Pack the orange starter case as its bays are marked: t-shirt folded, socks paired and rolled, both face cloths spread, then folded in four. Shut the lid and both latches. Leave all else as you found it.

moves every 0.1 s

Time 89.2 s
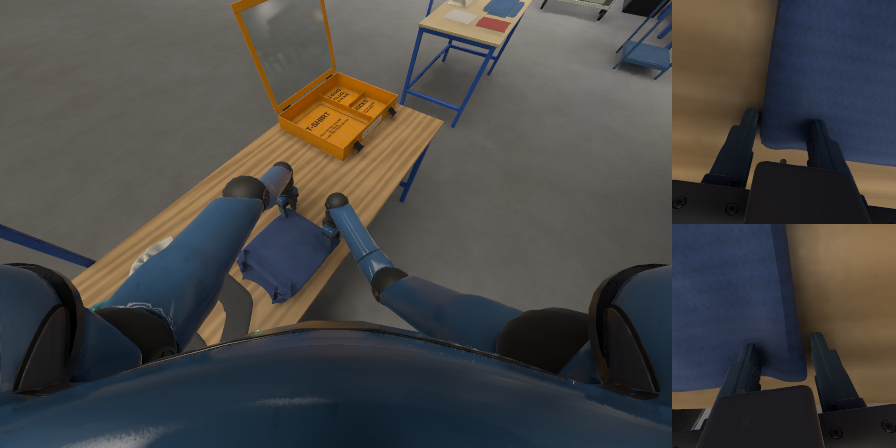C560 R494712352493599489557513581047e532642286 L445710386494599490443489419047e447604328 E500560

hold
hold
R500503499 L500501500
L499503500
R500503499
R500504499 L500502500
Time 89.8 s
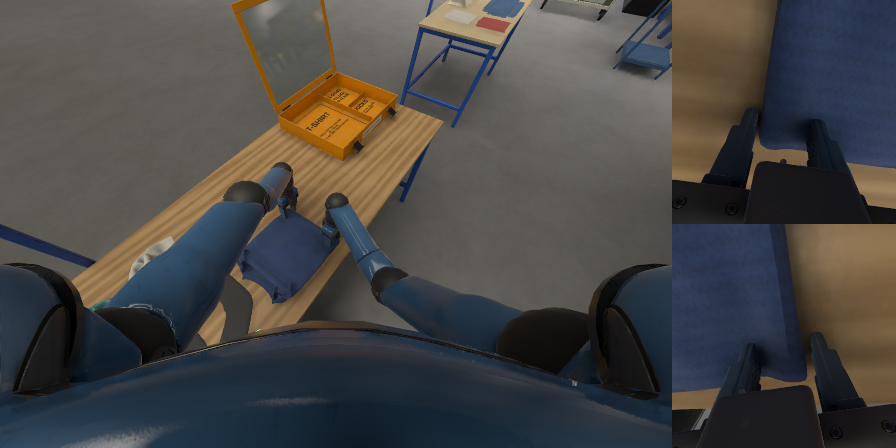C560 R494712352493599489557513581047e532642287 L445711386494599490443489419047e446607326 E500560

L500502500
hold
L500503500
R500503499500500499495 L500503500500500500495
L499503499
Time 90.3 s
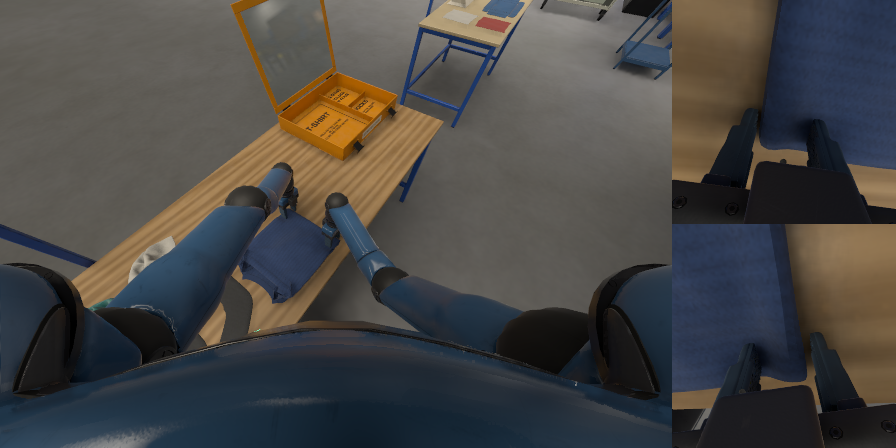C560 R494712352493599489558513581047e532642287 L445711386494599490443488419047e447609325 E500560

R499504498501500499491 L499503499500500500490
R499504497 L498502498
R499503497500500500488 L498502498500500500490
R499504499
R500504499500500499494 L499504499500500500496
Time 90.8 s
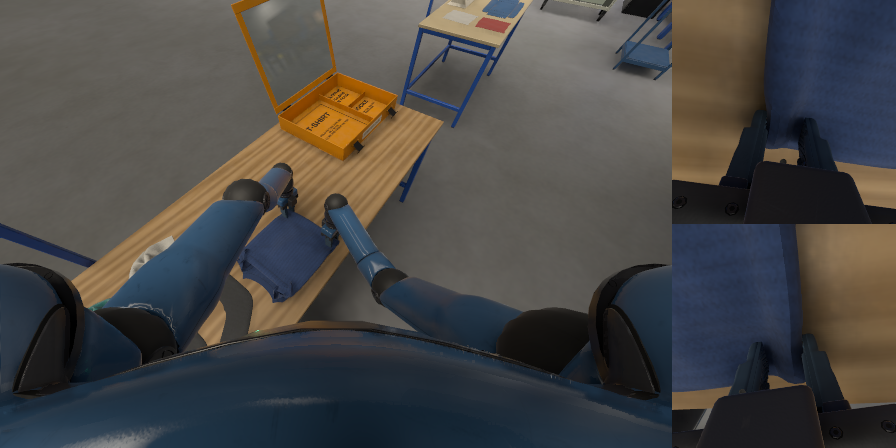C560 R493712351493599490558513581028e532642286 L445711385493599490443488419028e447606327 E500560

R499504499 L499504499
R499505499 L499504499
R500504499
L499504500
hold
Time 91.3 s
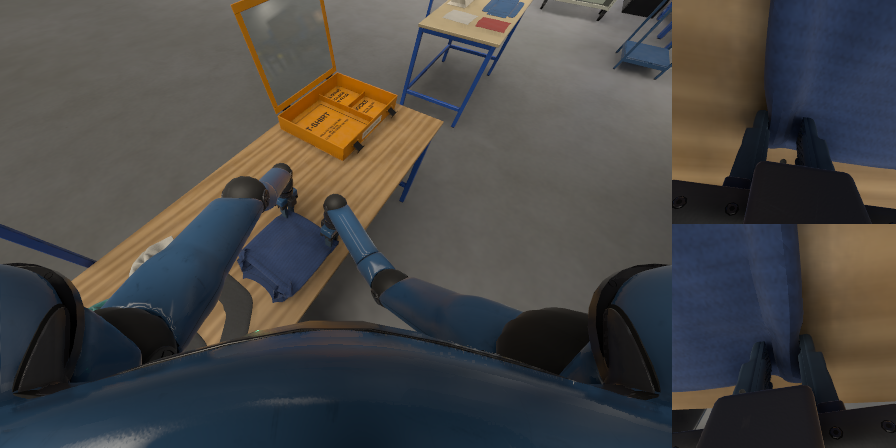C560 R493711351493599490558512581028e532642286 L444711385493599490443488419028e446604328 E500560

hold
hold
R500504498500500500495 L499504499500500499496
R499504498500500500490 L498504499500500499490
R499504498
R499504497
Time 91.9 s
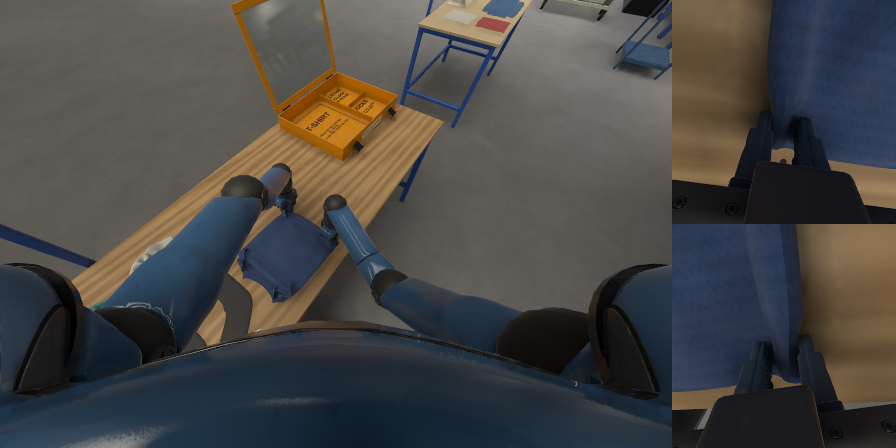C560 R492711350493599490558512581021e532643285 L444711385494599490443488419019e446604328 E500560

hold
L500505500500501500500
R499505499
hold
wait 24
R500505499499499500490 L499504500500500500490
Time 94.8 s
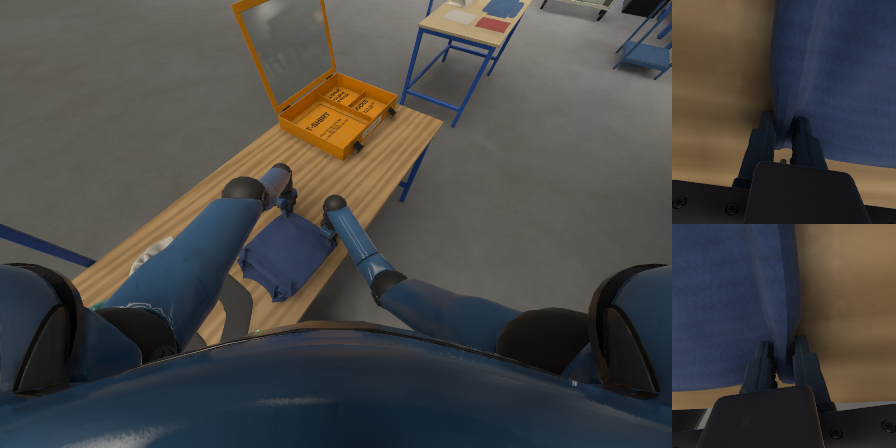C560 R492711350493599490558512581020e532643285 L444711385493599490442488419019e446604328 E500560

R499505499499499500490 L499504500500500500490
R499504498500500499490 L498503500500500500491
L498503500499500500493
R500506498499500500494 L499504500500500499494
R500506498499500500494 L499504499500500499494
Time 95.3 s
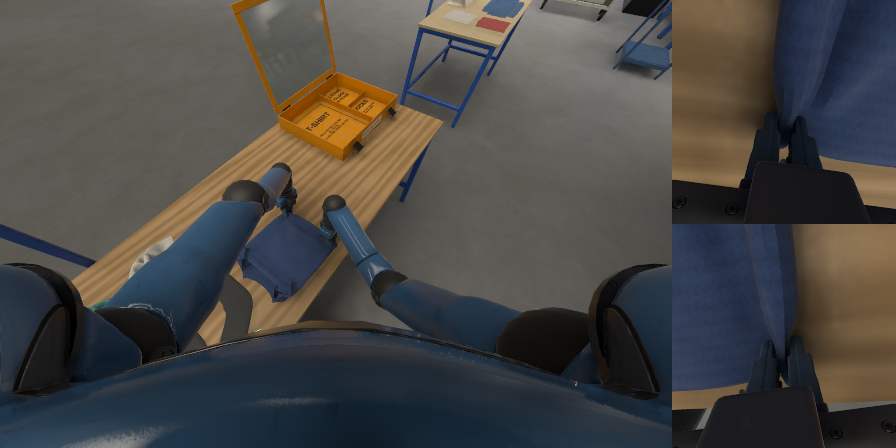C560 R492711350493599490557512581013e532643285 L444711385493599489443487419013e446605328 E500560

R500505498499500500494 L499504499500500500494
L499504500500500500494
R500506498499500499495 L499504500500500500495
L499504500500500500495
hold
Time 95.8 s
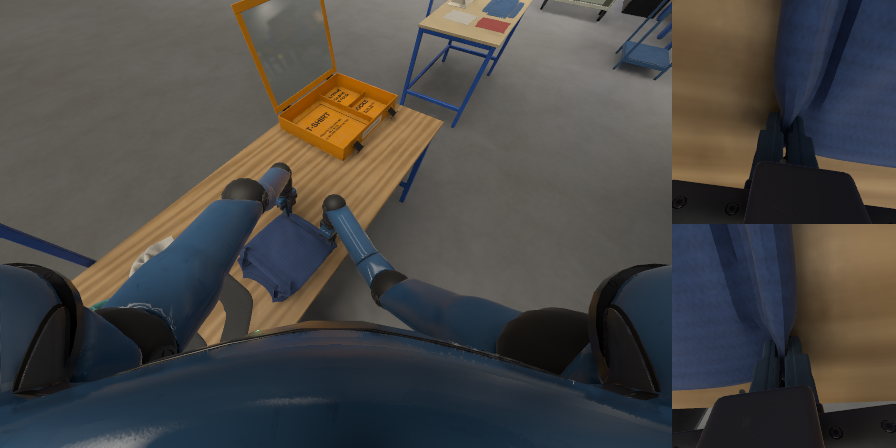C560 R492711350493599490557512581008e532643285 L444711385494599489443488419008e446605328 E500560

hold
hold
R502507499
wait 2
R502505499 L499502500
R502498499e501493498 L499495500e500490501
R502489499e501484498 L499487500e500483500
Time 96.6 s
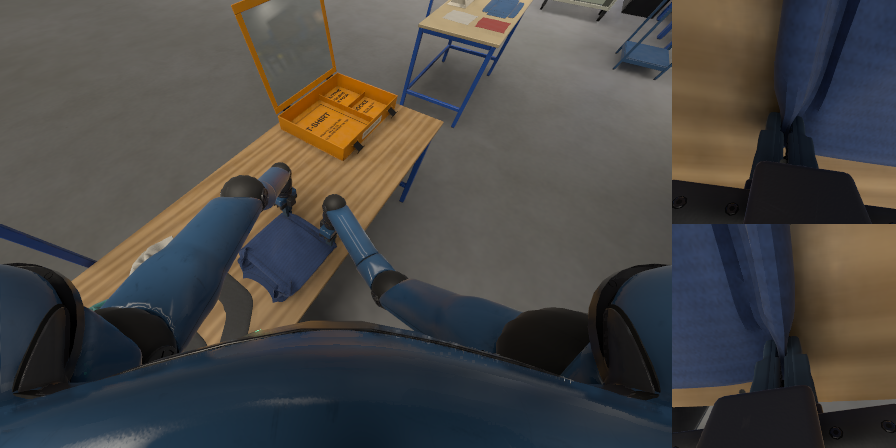C560 R492711349493599490557513581007e532643285 L444711385494599489443487419008e446604328 E500560

R501482500e500479499 L499480500e500478501
R500479499e500479500 L500478499e500478500
R500482499e500480500 L500481499e500485498
R500490499e500488500 L500490499e500493497
L500498499e500499499
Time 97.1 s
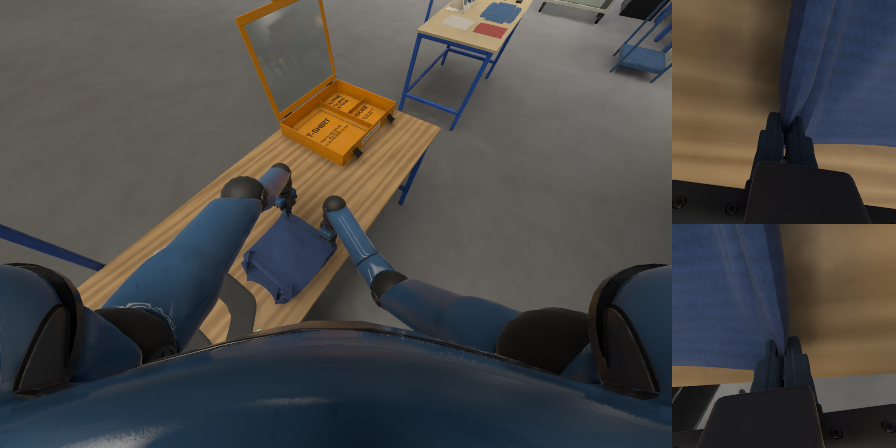C560 R492712349493599490557512581007e532643285 L444711384494599489443487419007e446604327 E500560

hold
hold
hold
hold
hold
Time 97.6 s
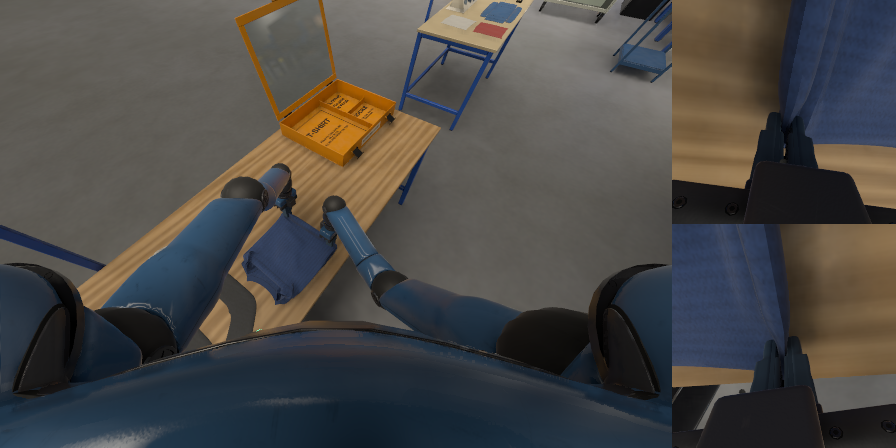C560 R492712349493599489557512581007e532643284 L444712384494599489443487419007e446604327 E500560

L500500501
L500501502501500500500
L500502503
L500502505502500499500
L499503503502499498500e498515491
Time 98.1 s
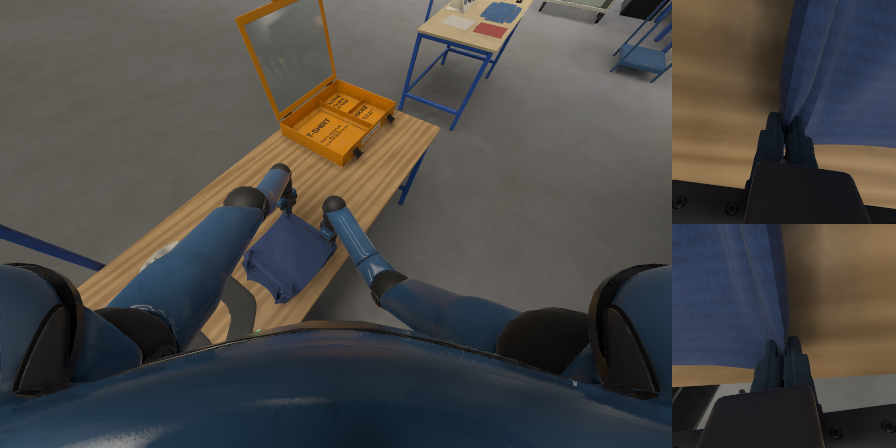C560 R492712349493599490557512581007e532643284 L444712385494599490443488419007e446610324 E500560

L499501504503499498500e497518488
L499502502503500499500e498524484
L499500501503500499500e498525482
L500499500503500498500e498524480
L500498498504500498500e498523480
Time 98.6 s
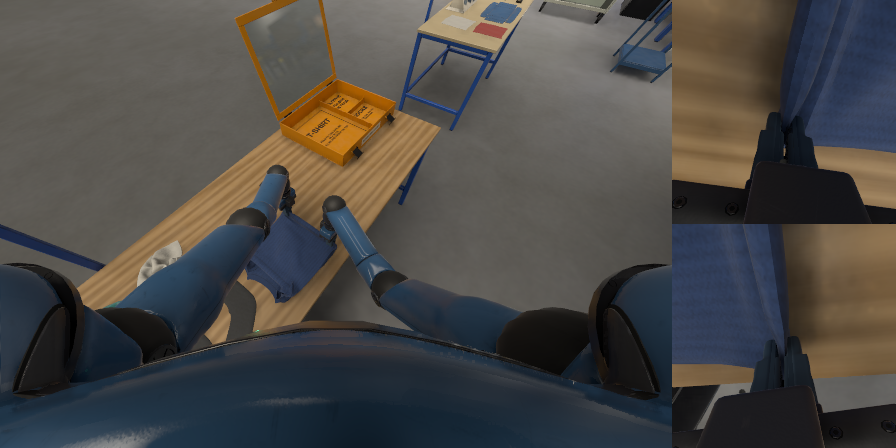C560 R492712349493599490557512581007e532643284 L444713386498600496443495418007e444621316 E500560

L499497496503500498500
L499496495503500498500
L500496495503500499500
L501497495502500499500
L501497496
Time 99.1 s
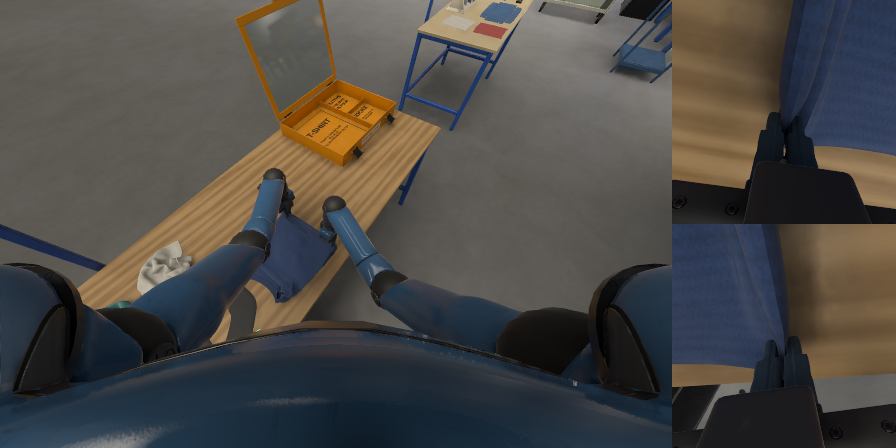C560 R492712349493599490557512581007e532643284 L444711384501600501443501418007e444631306 E500560

hold
L500499499
hold
hold
hold
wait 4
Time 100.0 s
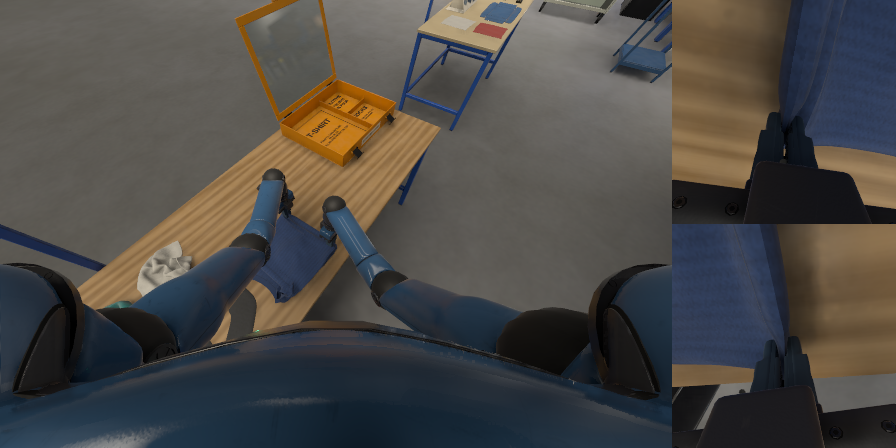C560 R492712349493599490557512581007e532643284 L444711383501600501442501418007e443632305 E500560

R500493499504500498500 L499494498502500499500
R499485497508499495500 L498488496504500497500
R498482495509499494500 L497484494505499497500
R498482496509499494500 L497483494505499497500
R500482498508499494500 L498484495504499497500
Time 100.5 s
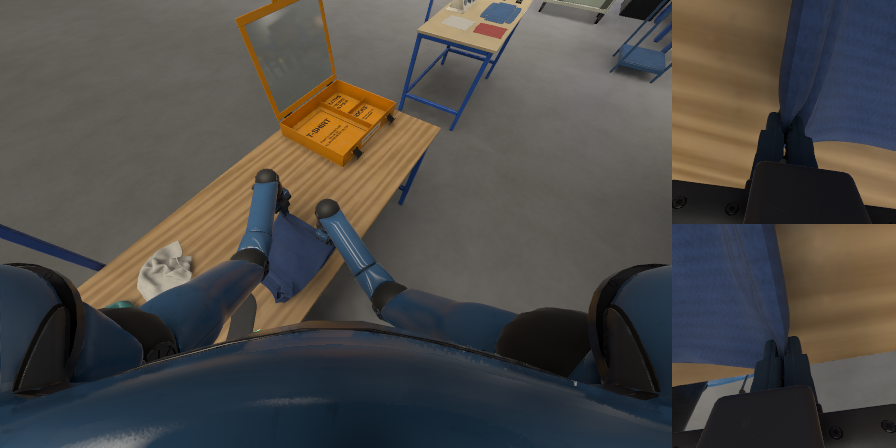C560 R492704348502600504556495582007e532646278 L443704381505599508443510418007e442638298 E500560

R501481499508499495500 L498484496504499497500
R500481499508499495500 L499483497504498497500
R501481500507498495500 L500482497505498497500
R501480500506498495500 L500481497505498497500
R502479499506498496500 L500479497505498496500
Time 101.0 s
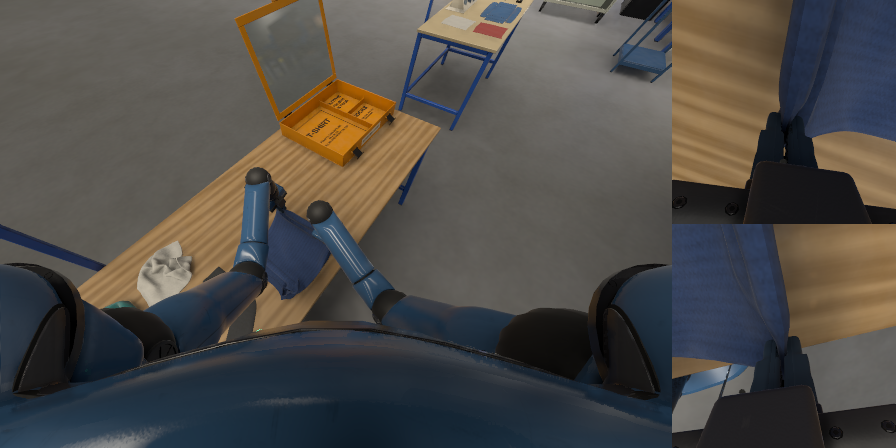C560 R492693347511598518553479582007e532647273 L442694379511598517447520418007e441642290 E500560

R502478500506498496500 L500478497505498496500
R503477501506498496500 L500478497506498496500
R504477502506497496500 L501477496506498497500
R505477502505497497500 L501476497506497497500
R505476502505497497500 L501477497505497496500
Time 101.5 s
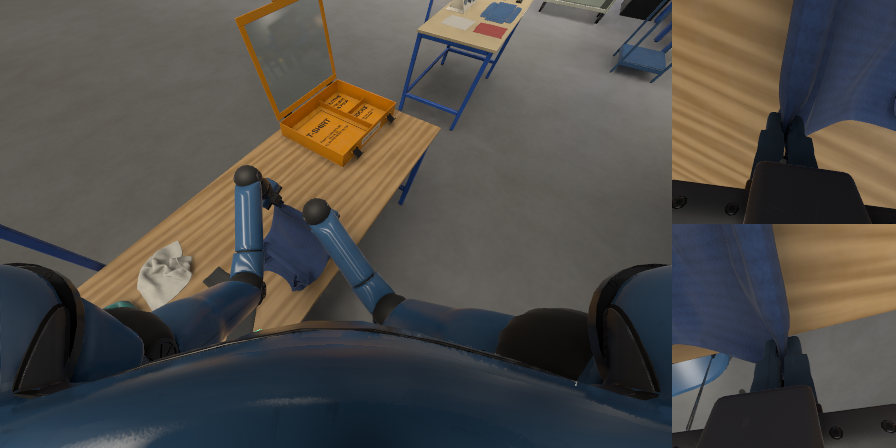C560 R494681348516595528547468582007e532648271 L442681377516595528453532418007e440645284 E500560

R505476503505497497500 L501476497505497496500
R505477503505497497500 L502477497506497497500
R505478503506497497500 L503478498506497497500
R506478503506497497500 L503478498505496497500
R506479503505497497500 L503478498505496497500
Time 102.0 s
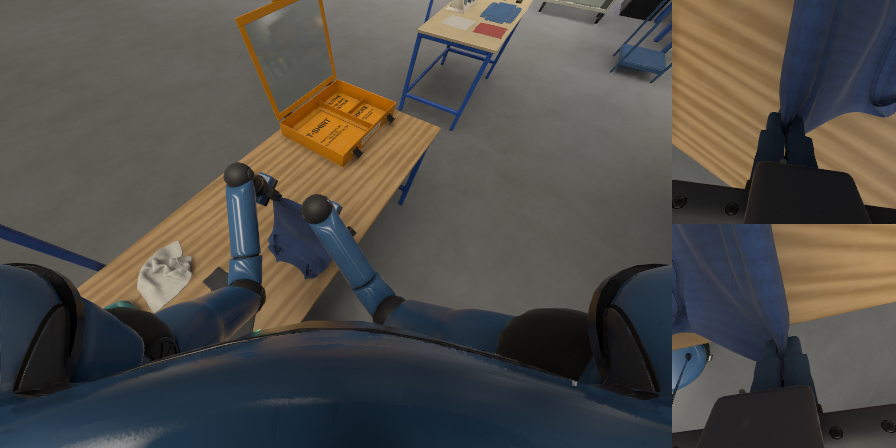C560 R497668350518590539541457581007e532648270 L444669376519590539460543419007e440647280 E500560

R506479504505496497500 L504479498505496497500
R507479505506496497500 L504479498505496498500
R507479506506496497500 L504479499505496498500
R507479506505496497500 L504480499505496498500
R508479507505496498500 L505480498505496498500
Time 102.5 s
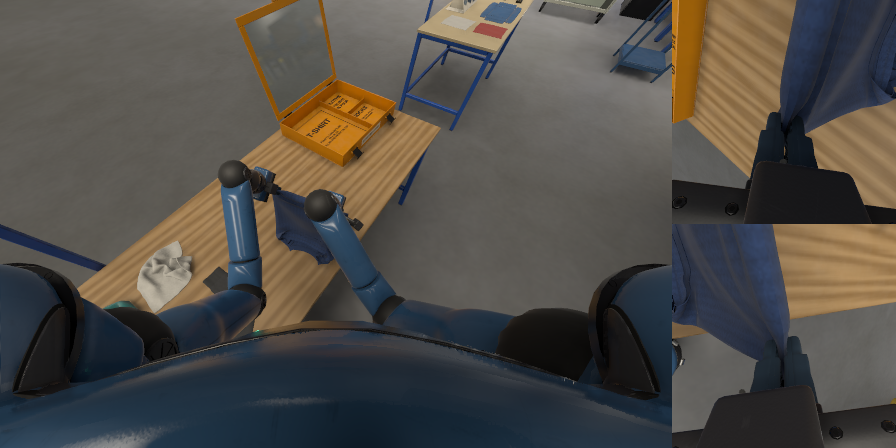C560 R500657353519585549532448579007e532648271 L446657375519585549468552421007e441648278 E500560

R509480507505496498500 L505480498506496498500
R509480507505495498500 L505480498505495498500
R509480507506495498500 L505480498505495498500
R509480508506496498500 L505479499505496498500
R509480508505496498500 L505480499505496498500
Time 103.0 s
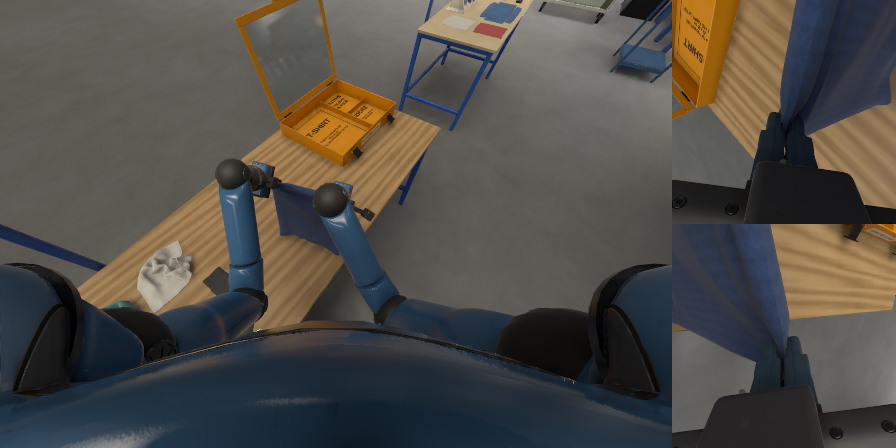C560 R505647357518580557524440576007e533648271 L448647374518580557476560424007e442648277 E500560

R508479508504496498500 L506480499505495498500
R508480507504496498500 L506480498504495499500
R509480507505495499500 L506480498504496499500
R510480508505495499500 L506480499504496499500
R510480508504496499500 L506480500504496499500
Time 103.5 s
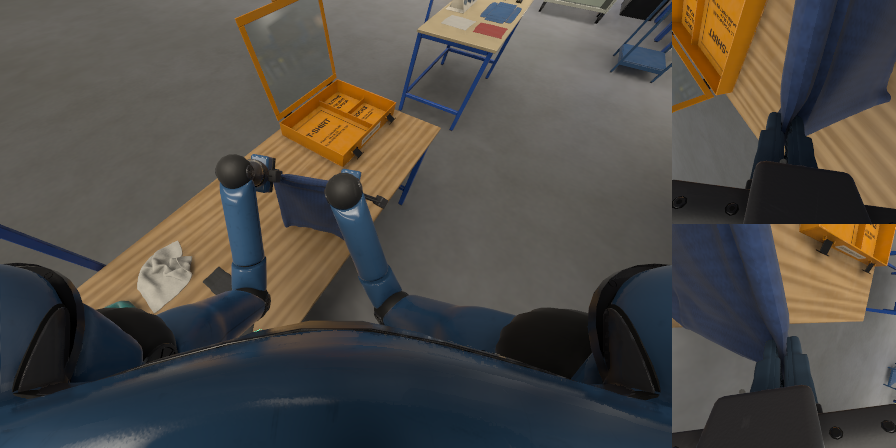C560 R510636361514575565516433573007e534647274 L451637374515575565483566427007e443648278 E500560

R509480508504496499500 L507480500504496499500
R509480508504496499500 L508480500504496499500
R509480508504496499500 L508480500504496499500
R510480509504496499500 L508480501504496499500
R510481509504496499500 L509481501504496499500
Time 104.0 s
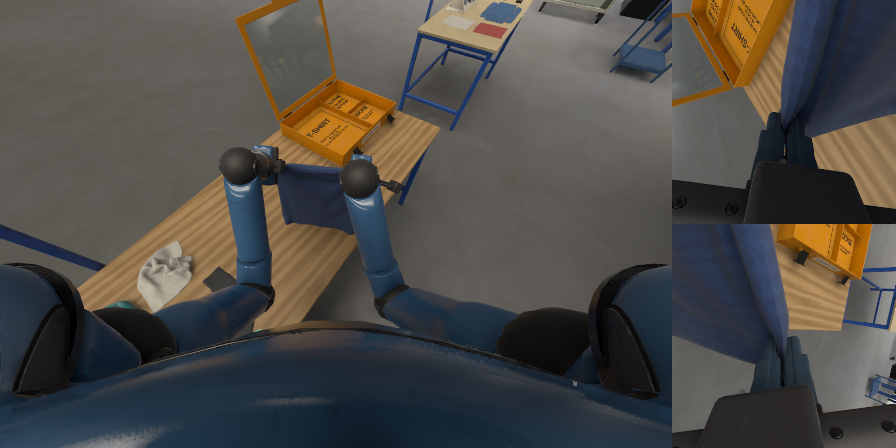C560 R515626366510570571510428569007e534646279 L456626374511570571490572431007e446646282 E500560

R511481509504496499500 L510480501504496499500
R511480509504496499500 L509480501504496500500
R510480510504496500500 L509481501504496500500
R510481510504496500500 L510481502503496499500
R511481510503497500500 L510481502503495499500
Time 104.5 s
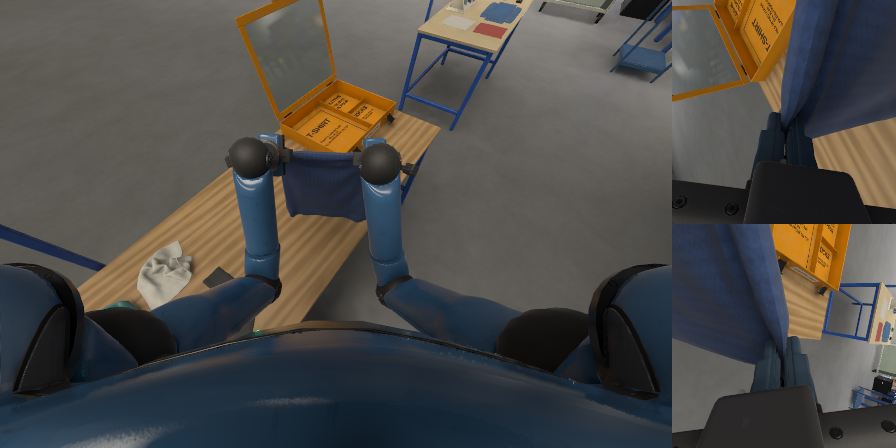C560 R521614372504564577504423564007e535643285 L462614375505564576496576436007e450644287 E500560

R511481510503497499500 L511481502503496500500
R511480510503496499500 L511480502503496500500
R511482509503496500500 L510482503503496500500
R507489505 L507489501
R502496501
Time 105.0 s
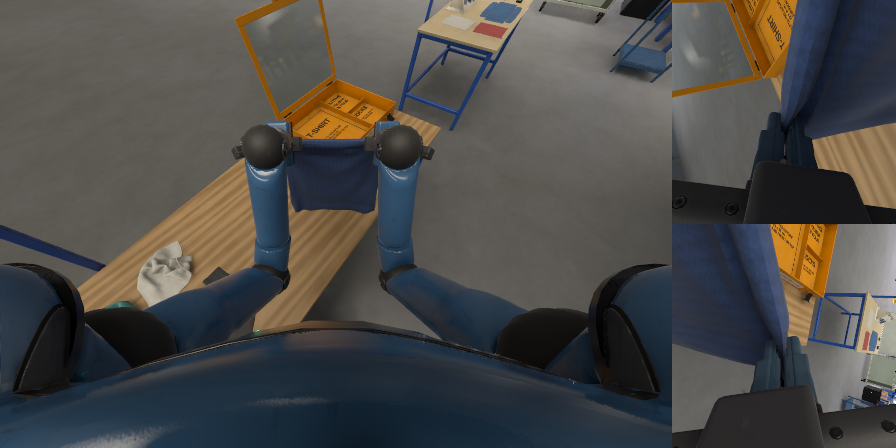C560 R526606376500561579501421561007e537640292 L466606376501561579500579439007e456640292 E500560

hold
hold
hold
hold
R501500500
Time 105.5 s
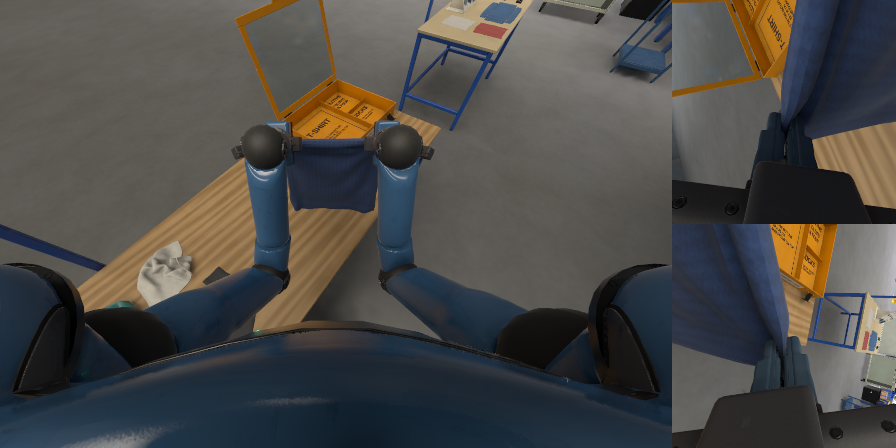C560 R526606376500561579501421561007e537640292 L466606376501561579500579439007e456640292 E500560

hold
hold
hold
hold
hold
hold
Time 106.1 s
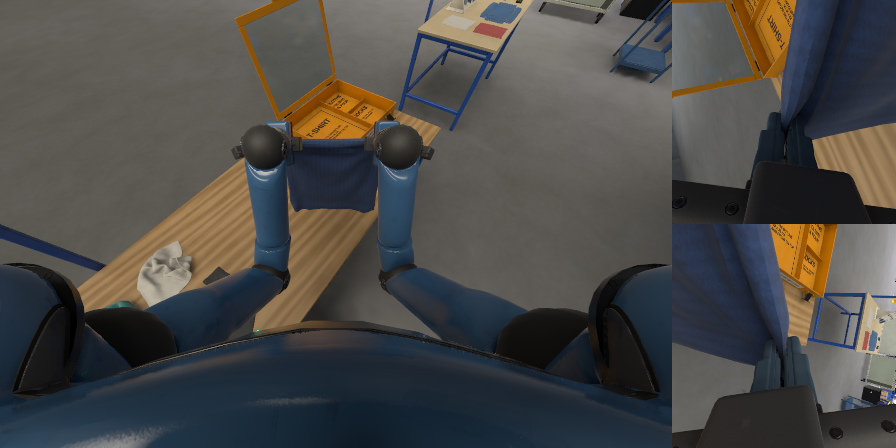C560 R526606376500561579501421561007e537640292 L466606376501561579500579439007e456640292 E500560

hold
hold
hold
hold
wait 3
B501499501
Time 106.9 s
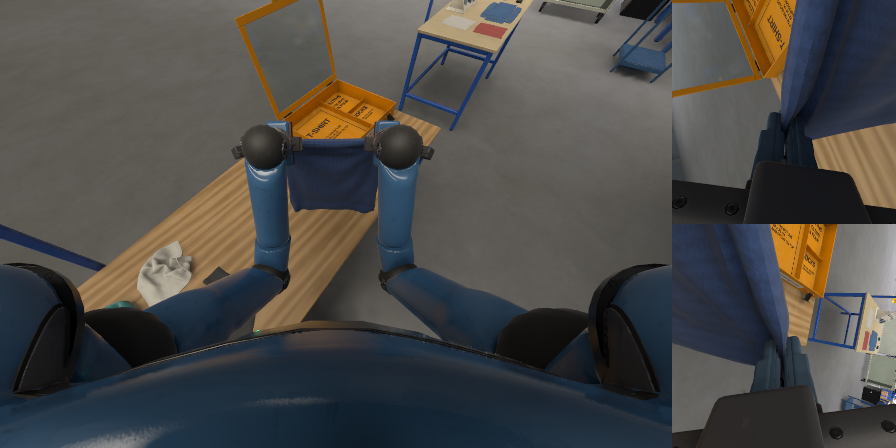C560 R526606376500561579501421561007e537640292 L466606376501561579500579439007e456640292 E500560

B502496502
B505492505
B507488508
B510483510
B512479512
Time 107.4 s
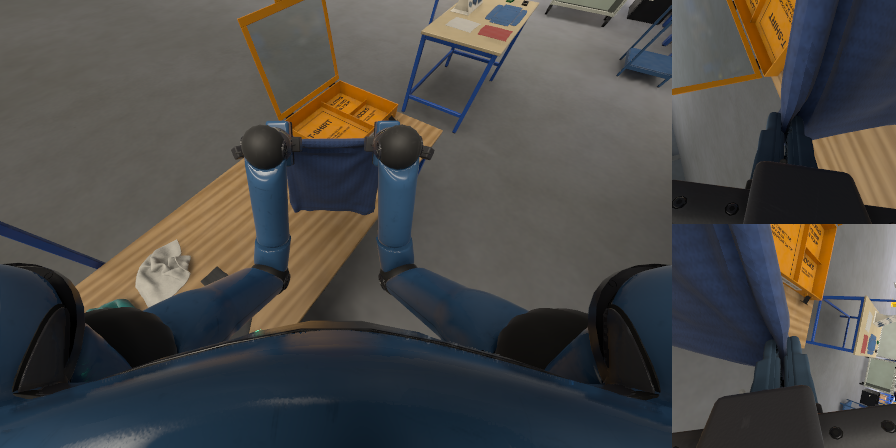C560 R526606376501561579500421561007e538640292 L466606376501561579500579439007e457640292 E500560

L502500501 B514476514
B516473517
B519469519
B521465521
B523462523
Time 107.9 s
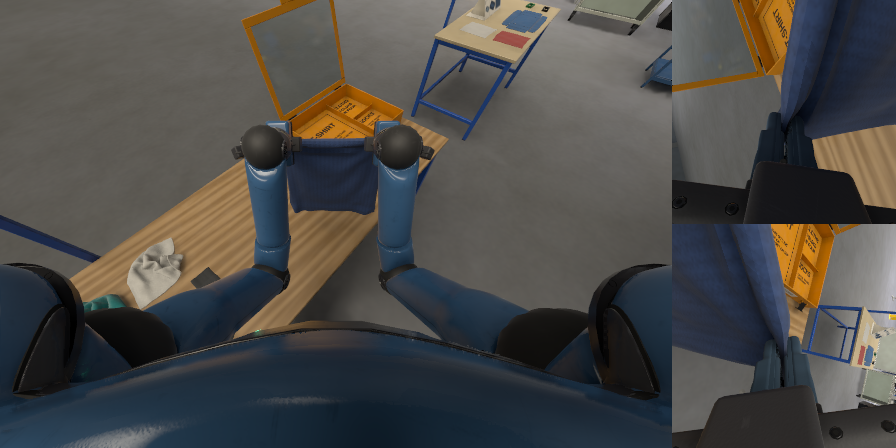C560 R526606376501561579501421561007e538640293 L466606376501561579500579439007e457640293 E500560

B525459525
B527456527
B529453529
B530451531
B532449532
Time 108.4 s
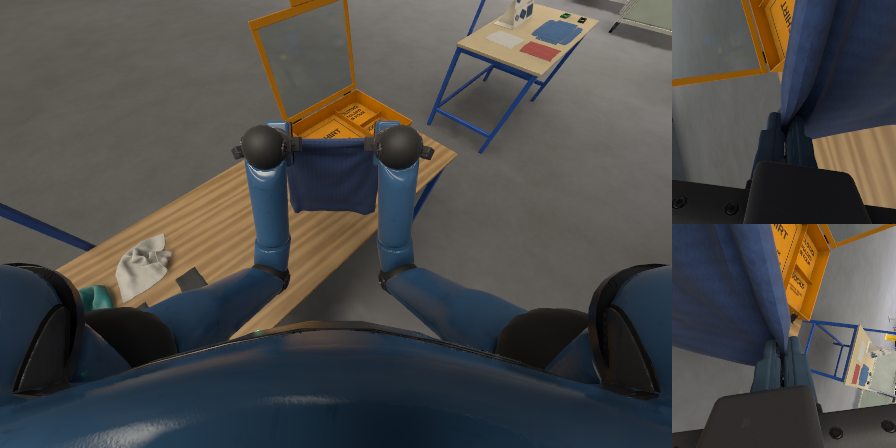C560 R526606376501561579501421561007e539640294 L466606376501561579500579439007e458640293 E500560

B533447533
B535444535
B536442536
B537441536
B537440537
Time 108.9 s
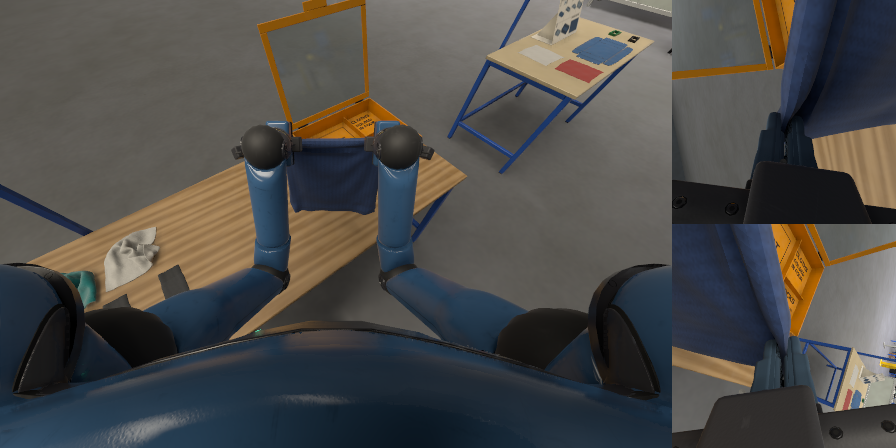C560 R526606376500561579501421561007e537640292 L466606376501561579500579439007e456640292 E500560

B538439538
B539438538
B539438538
B539438539
B539437540
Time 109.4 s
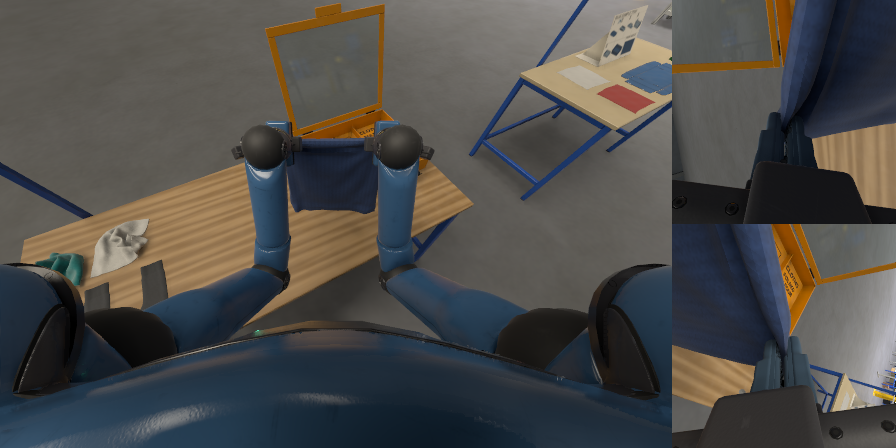C560 R526606376500561579501421561007e540640295 L466606376501561579500579439007e458640294 E500560

B539437539
B539438538
B539439538
B538440538
B537441537
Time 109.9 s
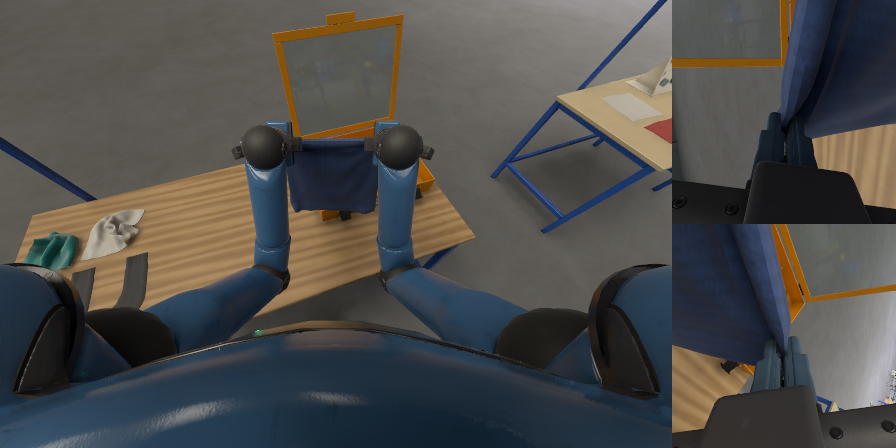C560 R526606376500561579501421561007e539640295 L466606376501561579500579439007e458640294 E500560

B536442536
B534444534
B533446533
B532448532
B531450531
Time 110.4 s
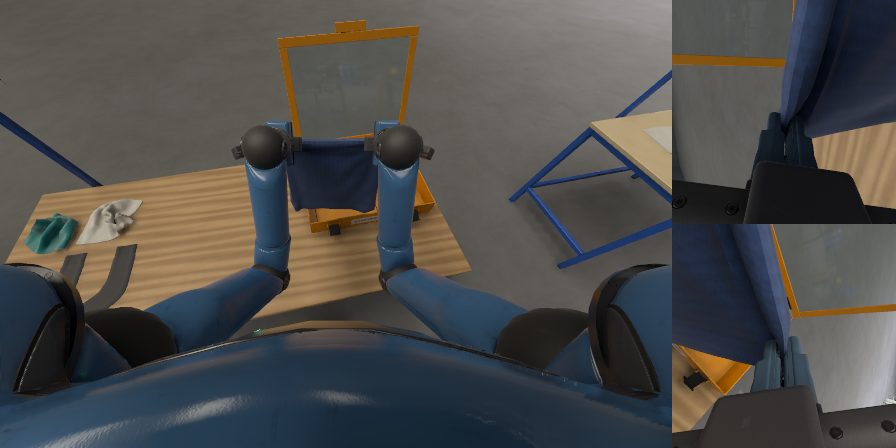C560 R526606376500561579501421561007e539640294 L466606376501561579500579439007e457640293 E500560

B529452530
B527455528
B525458526
B524462523
B522465521
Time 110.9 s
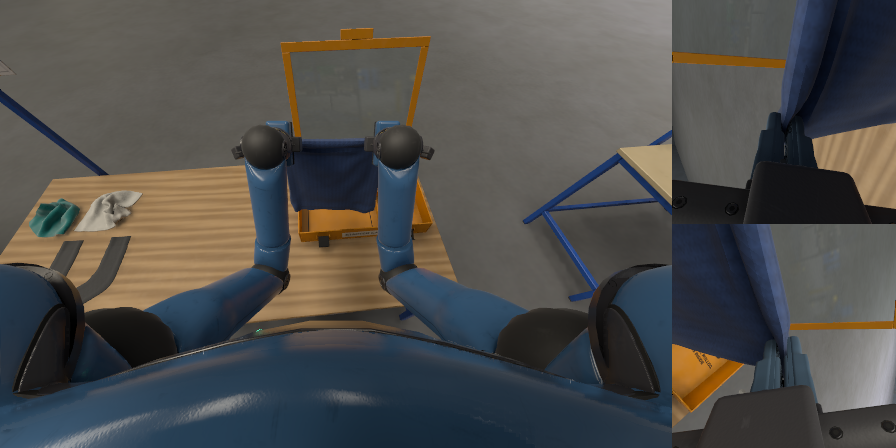C560 R526606376500561579501421561007e537640292 L466606376501561579499579439007e455640292 E500560

B519468520
B517471518
B515475515
B512479513
B510483511
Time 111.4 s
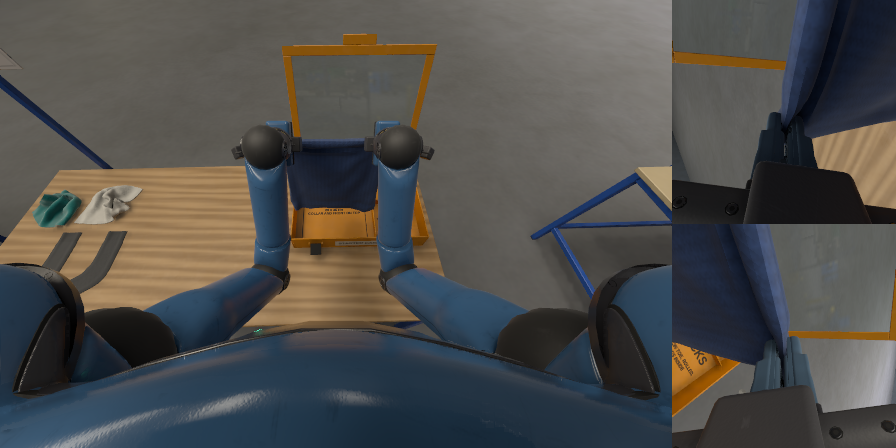C560 R526606376500561579501421561007e537640292 L466606376501561579499579439007e455640292 E500560

B508487508
B505491505
B502495503
hold
hold
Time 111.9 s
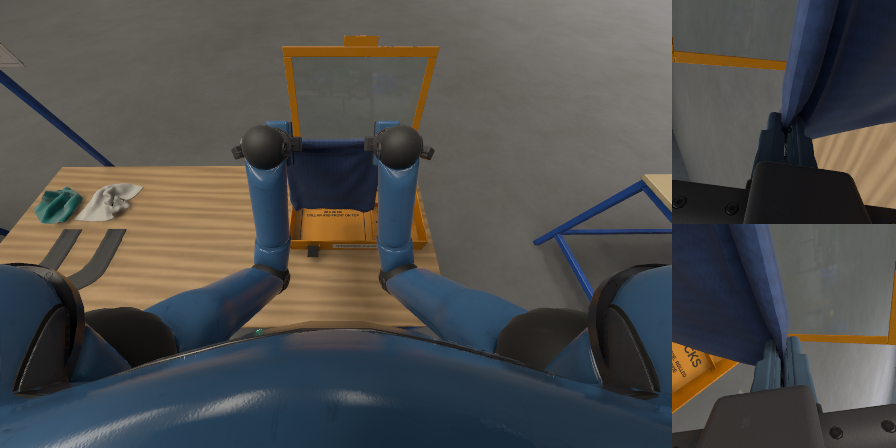C560 R526606376500561579501421561007e537640292 L466606376501561579500579439007e456640292 E500560

hold
hold
hold
hold
hold
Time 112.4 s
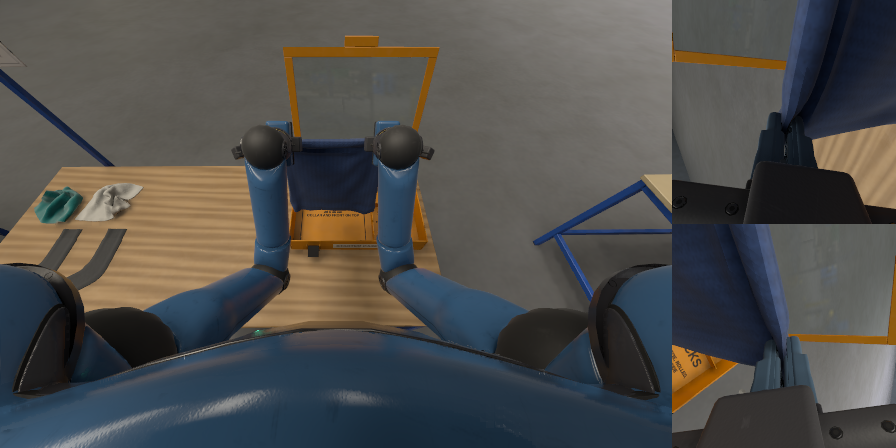C560 R526606376500561579501421561007e537640292 L466606376501561579500579439007e456640292 E500560

hold
hold
hold
hold
hold
hold
